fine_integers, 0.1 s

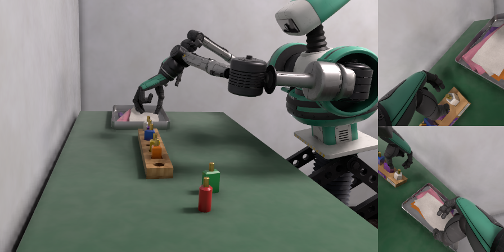R 543 -359 170, -1 0 -100, 98 20 0, 32, tips 15 23 124, 23 70 125, 7 70 125, -10 40 66, -21 39 60. L 628 -94 107, 2 1 -100, -99 16 -2, 37, tips 15 -21 124, 24 -72 125, 6 -73 125, -10 -40 66, -22 -39 60. Base. Camera 618 1174 370, -10 -97 -24, -99 9 5
54294,-35932,16997,-19800,-24297,6,3219,1509,2323,12425,2333,7047,12534,651,7036,12518,-964,4013,6568,-2139,3912,5959,62840,-9440,10688,-20232,23768,-97,3706,1501,-2068,12450,2411,-7241,12519,643,-7306,12547,-958,-4008,6566,-2156,-3875,5977,0,0,0

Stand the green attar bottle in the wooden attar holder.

54304,-35920,16979,-19801,-24297,12,3233,1526,2330,12427,2330,7053,12532,649,7043,12515,-966,4023,6577,-2086,3913,5901,62315,-7722,12357,-20238,23775,-87,3743,1511,-2077,12451,2408,-7248,12517,638,-7281,12482,-959,-4016,6539,-2137,-3875,5986,-3,6,2
